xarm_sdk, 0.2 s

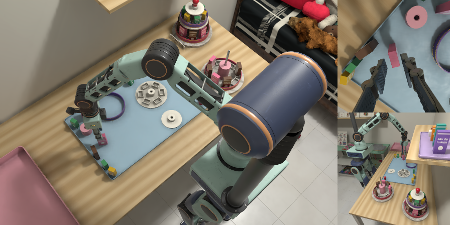R 497 299 119, 0 0 -100, 85 -53 0, 32. Base. Camera -136 499 1374, 36 -34 -87, -66 -75 2
arm.set_servo_cartesian([497.1, 299.2, 118.9, -179.9, 0.1, 58.2])
arm.set_gripper_position(195)
base.move(0.0, 0.0, 0.0)

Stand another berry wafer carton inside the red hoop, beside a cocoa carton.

arm.set_servo_cartesian([496.8, 298.2, 111.3, -180.0, -0.2, 58.2])
